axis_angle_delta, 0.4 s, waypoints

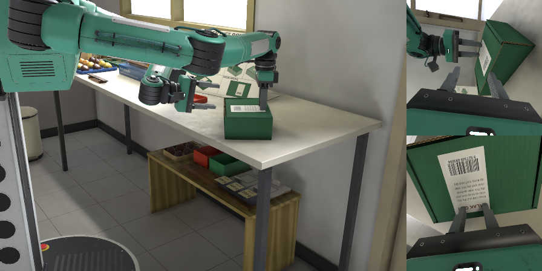R 726 -18 90, -1 0 -100, 23 97 0, 35. L 556 -19 128, 98 10 -16, -16 4 -99, 60. Base. Camera 254 -1302 483, 19 92 -35, 98 -20 0

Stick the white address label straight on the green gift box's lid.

right position: -3.7 0.8 0.2; rotation: 0.02 -0.36 0.93 0.5
left position: -1.3 -0.1 1.0; rotation: 0.48 0.88 -0.04 0.5
base: 0.0 0.0 0.0
